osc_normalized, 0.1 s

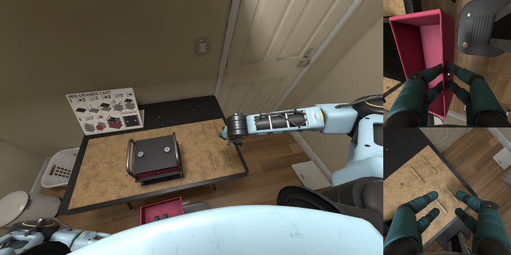R 403 -269 277, 32 -27 -91, -64 -77 0, 30, tips 18 -23 131, 19 23 131, -19 23 131, -19 -23 131. L 126 115 97, 32 1 -95, -95 -1 -32, 0, tips 19 6 131, 19 -7 131, -19 -6 131, -19 7 130. Base. Camera 123 -16 817, 57 -11 -82, -19 -98 0

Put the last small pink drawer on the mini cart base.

[0.000, 0.003, 0.000, 0.000, 0.000, 0.000, 0.46, 0.000, 0.000, 0.000, 0.000, 0.000, 0.000, 0.000, 0.000, 0.000, 0.000, 0.000, 0.000, 0.000, 0.000, 0.000, 0.000, 0.000, 0.000, 1.00, 0.000, 0.000, 0.000, 0.000, 0.000, 0.000, 0.000, 0.000, 0.000, 0.000, 0.000, 0.000, 0.000, 0.000, 0.000]
